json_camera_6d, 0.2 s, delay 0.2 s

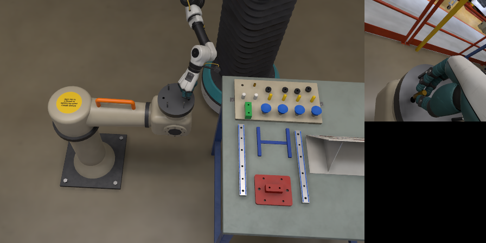R 33 -128 1911, -4 50 86, -53 72 -45, 3, tips 15 38 124, 24 57 125, 6 56 125, -10 43 56, -22 42 51. Base. Camera 2524, 2 -47 -88
{"arm": {"position": [0.033, -0.128, 1.911], "rotation": [0.849, 0.472, -0.237, -0.526, 0.723, -0.447], "gripper": 0.003, "thumb": [0.015, 0.038, 0.124], "index": [0.024, 0.057, 0.125], "middle": [0.006, 0.056, 0.125], "ring": [-0.010, 0.043, 0.056], "little": [-0.022, 0.042, 0.051]}, "base": [0.000, 0.000, 0.000]}

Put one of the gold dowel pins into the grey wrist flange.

{"arm": {"position": [0.034, -0.127, 1.923], "rotation": [0.850, 0.464, -0.251, -0.526, 0.713, -0.464], "gripper": 0.000, "thumb": [0.016, 0.049, 0.121], "index": [0.023, 0.051, 0.123], "middle": [0.006, 0.051, 0.122], "ring": [-0.010, 0.042, 0.056], "little": [-0.021, 0.041, 0.051]}, "base": [0.000, 0.000, 0.000]}
